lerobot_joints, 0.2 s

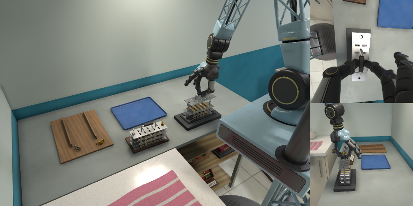R joints 11 21 2 140 23 13 -24, 495 -40 1000, 12 9 -99, 99 -11 11, 8, tips 0 -17 175, 30 99 175, 0 15 177, -30 94 176. Torso joints 609. Base. Camera -162 745 1590, 67 -49 -56, -58 -82 1
{"j1.pos": 11.0, "j2.pos": 21.3, "j3.pos": 2.2, "j4.pos": 140.4, "j5.pos": 22.5, "j6.pos": 13.4, "j7.pos": -24.5, "grip.pos": 5, "thumb_x.pos": 0.0, "thumb_y.pos": -17.1, "thumb_z.pos": 175.0, "index_x.pos": 30.3, "index_y.pos": 99.4, "index_z.pos": 174.7, "middle_x.pos": 0.0, "middle_y.pos": 14.5, "middle_z.pos": 176.8, "ring_x.pos": -30.3, "ring_y.pos": 94.0, "ring_z.pos": 176.0, "t1.pos": 608.7, "forward.pos": 0.0, "left.pos": 0.0, "turn_left.pos": 0.0}

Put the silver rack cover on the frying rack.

{"j1.pos": 11.5, "j2.pos": 21.4, "j3.pos": 2.6, "j4.pos": 140.3, "j5.pos": 22.6, "j6.pos": 13.7, "j7.pos": -24.9, "grip.pos": 0, "thumb_x.pos": 0.0, "thumb_y.pos": -4.9, "thumb_z.pos": 170.2, "index_x.pos": 30.3, "index_y.pos": 99.1, "index_z.pos": 174.9, "middle_x.pos": 0.0, "middle_y.pos": -4.0, "middle_z.pos": 168.5, "ring_x.pos": -30.3, "ring_y.pos": 94.9, "ring_z.pos": 175.8, "t1.pos": 608.7, "forward.pos": 0.0, "left.pos": 0.0, "turn_left.pos": 0.0}
